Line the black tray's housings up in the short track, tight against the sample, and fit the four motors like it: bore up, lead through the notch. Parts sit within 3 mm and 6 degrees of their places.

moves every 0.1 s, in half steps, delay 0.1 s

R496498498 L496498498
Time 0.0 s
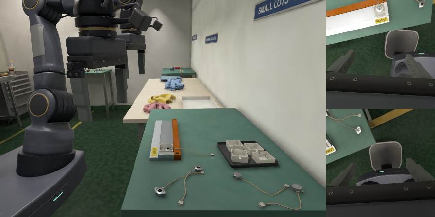C517 R472529341500600500469500405110e410467292 L475523416500600500468500405110e398466433

B501502503
B503506512
B506511524
B508517536
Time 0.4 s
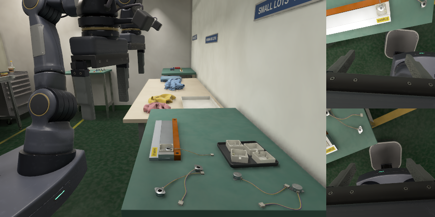C517 R474529346500600500472500404110e415467295 L474523421500600500472500404110e397466436

B511523546
B513528556
B514531564
B515535571
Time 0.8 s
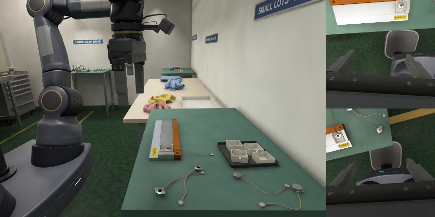C517 R483529371500600500488500401110e433467311 L471523445499600500488500401110e393466447

B516537574
B517538578
R497500501 B517538579
B517538577
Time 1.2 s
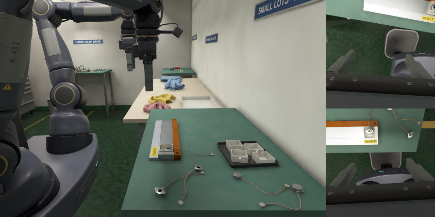C517 R489529408500600500511500401110e454467339 L460523478499600500511500401110e384466461

B516536572
B514532566
B513529559
B512525551
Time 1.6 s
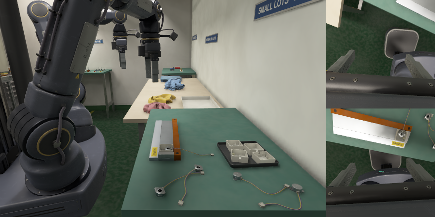C517 R487529442500600500531500405110e466467366 L444523504500600500531500405110e373466472

B509519540
B507514530
B504509518
hold
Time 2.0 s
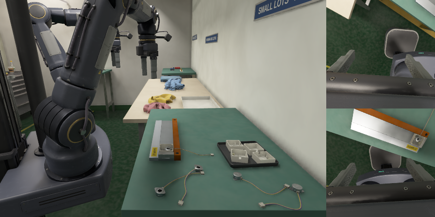C517 R483529457500600500540500408110e470467380 L435523515500600500540500408110e367466476

hold
hold
hold
hold
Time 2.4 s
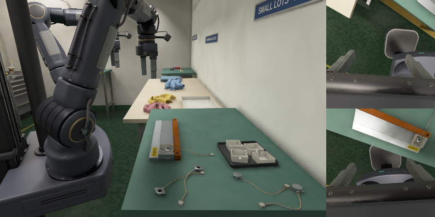C517 R483529457500600500540500408110e470467380 L435523515499600500540500408110e367466477

hold
hold
R512508488500504500460
R527518477500506500460
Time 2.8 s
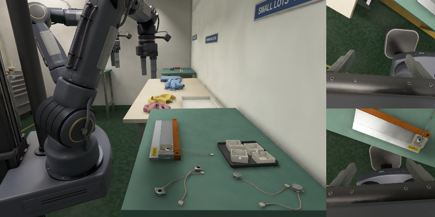C517 R484530456500600500539500408110e470467380 L435523515500600500540500408110e367466477

R552532461500512500460
R568544449500516500500
R581554439500520500460
R583554438501520498500
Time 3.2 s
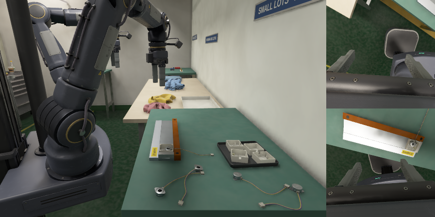C517 R498539447500600500528500404070e473467374 L435523515500600500540500408110e367466477

R583554438501520498500
R583554440500520500500
R583556438500520500500
R583556438500520500500
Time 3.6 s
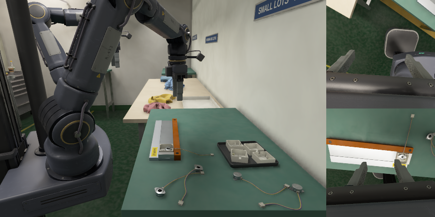C517 R517551434500600500514500401059e478470370 L435523515500600500540500408110e367466477

R584556436500520500500
R586556437501520498500
R585556439501520498500
R585554439501520498500
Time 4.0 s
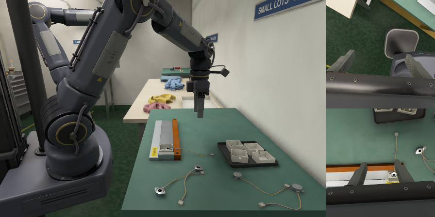C517 R536564420500600500498500400059e485475368 L435523515500600500540500408110e367466476

R583554440498520499500
R583556438498520499500
R583554440501520498500
R575548447501518498500e547546492
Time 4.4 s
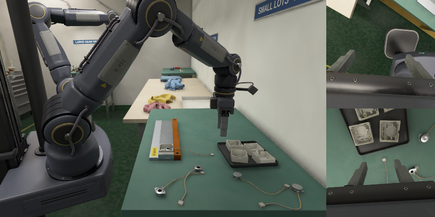C517 R554576407500600500484500401059e495483368 L435523515500600500540500408110e367466476

R558538457500514500500
R535524474500508500500
R516508487501504498500
hold
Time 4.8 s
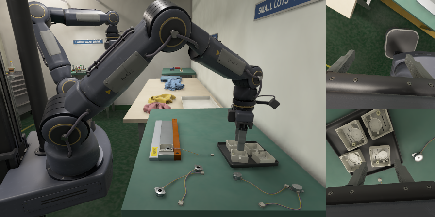C517 R563582401499600500476500403059e501489367 L435523515500600500540500408110e367465476

R498498499
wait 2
R498498499
R496496498
hold
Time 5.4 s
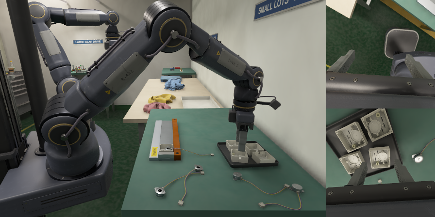C517 R563582401500600500476500403059e501489367 L435523515499600500540500408110e367465476

hold
hold
R498510499
R500524500
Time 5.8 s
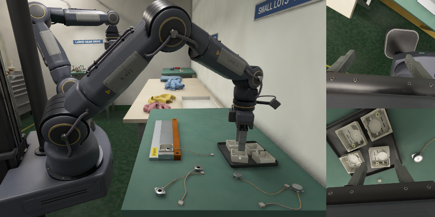C517 R563583401500600500476500403059e501489367 L435523515499600500540500408110e367465476

R500530500
R498528499
R496524498
R498520499
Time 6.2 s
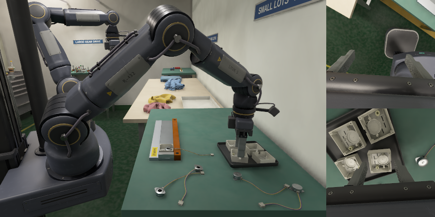C517 R563589401500600500476500403059e503492368 L435523515499600500540500408110e367465476

hold
hold
hold
R497500501498500499497
hold
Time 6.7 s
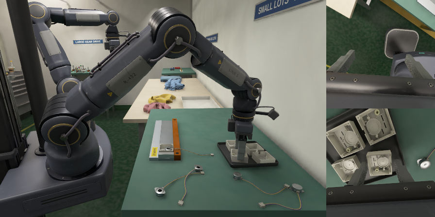C517 R563590401500600500476500403059e504492368 L435523515499600500540500408110e367465476

hold
R499498497
hold
R498498499500500500497
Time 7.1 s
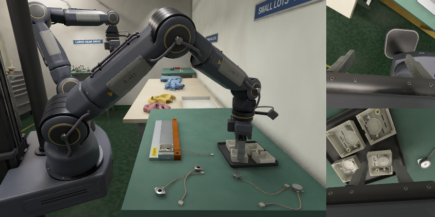C517 R563590401500600499476499403056e504492369 L435523515499600500540500408110e367465476

hold
R498498499500500500497
hold
R498498499502500501497
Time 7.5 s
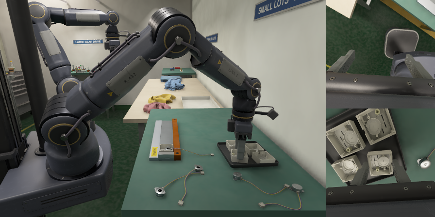C517 R563590401500600499476499403050e504492369 L435523515499600500540500408110e367465476

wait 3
R498498499500500500497
hold
hold
R498482499
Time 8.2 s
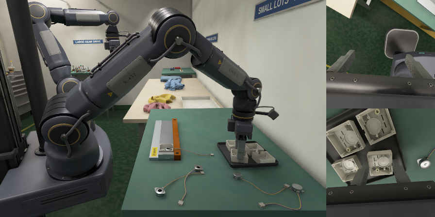C517 R563590401499600500476500403050e504492368 L435523515499600500540500408110e367465476

R497464501501498498500
R488444503501492498500
R470438509500480500500
R439454521500452500500
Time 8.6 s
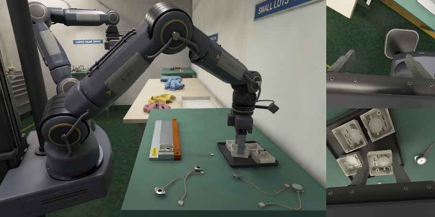C517 R561582402500600500481500402050e499487367 L435523515499600500540500408110e367465476

R410480533500426500500
R396494540500416500500
R393496541499414502500
R391498540499414502500
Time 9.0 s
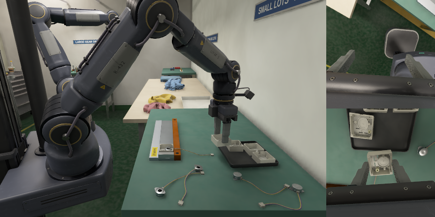C517 R542578409500600500534500406050e491479364 L435523515499600500540500408110e367465476

R394498539500416500500
R391498540500414500500e480486491
R394502539499416502500
R399510537499418502500
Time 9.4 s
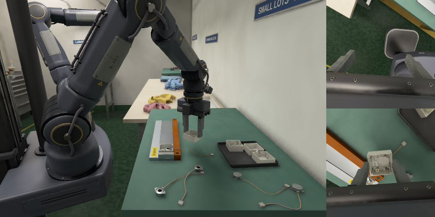C517 R519578418500600499584499446050e486475362 L435523515499600500540500408110e367466477

R410516533500424500500
R431516525502444501500
R454512515501464503500
R478506506499482502500
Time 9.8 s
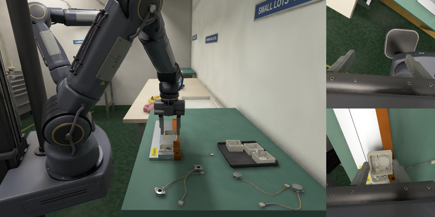C517 R502581425500600500600500493050e486475365 L435523515499600500540500408110e367465477

R493502501
hold
hold
hold
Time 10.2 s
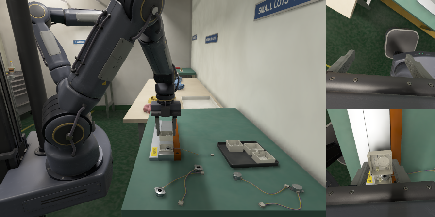C517 R500582426500600499600500498050e487475365 L435523515499600500540500408110e367466477

hold
hold
R499500497
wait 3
R497512497
R498524495
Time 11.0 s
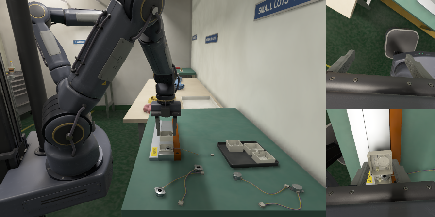C517 R500583425500600499600500497050e487476366 L435523515499600500540500408110e367465477

R498530495
R498528495
R499518493
R499506493
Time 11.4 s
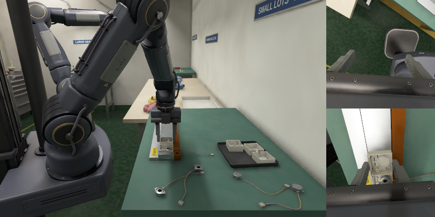C517 R500589424500600499600500497050e489478368 L435523515499600500540500408110e367466477

hold
hold
R499500497500500500509
hold
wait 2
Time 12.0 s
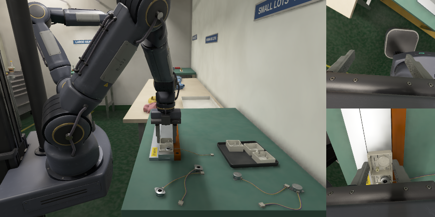C517 R500589424500600500600500498050e489478367 L435523515500600500540500408110e367466477

hold
hold
hold
hold
R498478499
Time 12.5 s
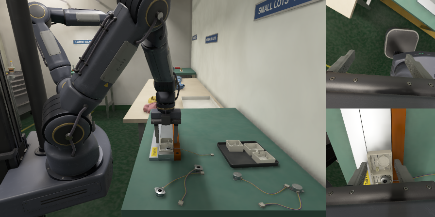C517 R500589424500600499600500498059e490478367 L435523515499600500540500408110e367466477

R503458497
R528446497
R558448497
R590466498
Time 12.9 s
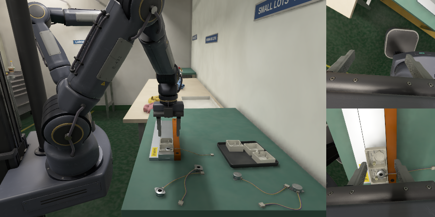C517 R507579424500600499600500497059e487476363 L435523515500600500540500408110e367466477

R611486495
R622498494
R624500495501500498500
R620502495
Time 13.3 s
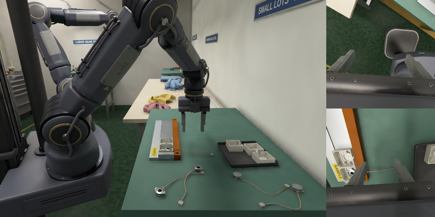C517 R533577423499600500600501498059e495483364 L435523515500600500540500408110e367466477

R620504495e552556516
R617512496
R609518495
R584518497
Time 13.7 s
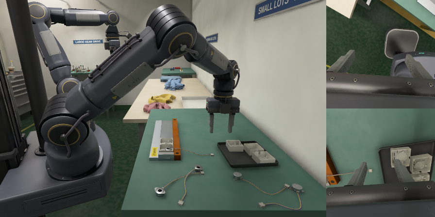C517 R558580422499600500600501497059e506496369 L435523515500600500540500408110e367466476

R553512499
R525506498
hold
hold
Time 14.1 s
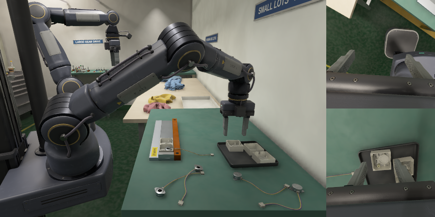C517 R565582422500600500600500498059e509501372 L435523515500600500540500408110e367466476

R498498499
R500500500
R499512502
R497524501
R498530499
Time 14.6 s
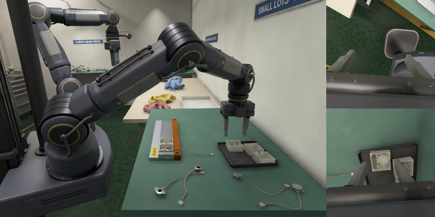C517 R566583422500600500600500498059e510502372 L435523515499600500540500408110e367466476

R500526500
R498524499
R498520499
R498512499
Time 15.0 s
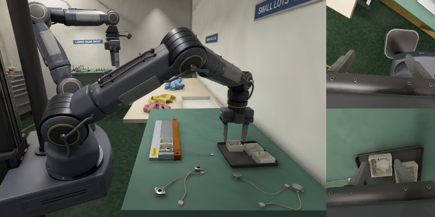C517 R566589422500600500600500497059e511504373 L435523515499600500540500408110e367466476

hold
hold
R498498499502500501497
hold
hold
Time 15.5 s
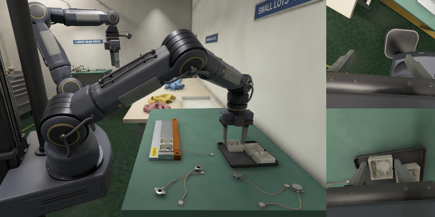C517 R566591422500600500600500497059e511505372 L435523515499600500540500408110e367466476

hold
hold
R498498499500500500497
hold
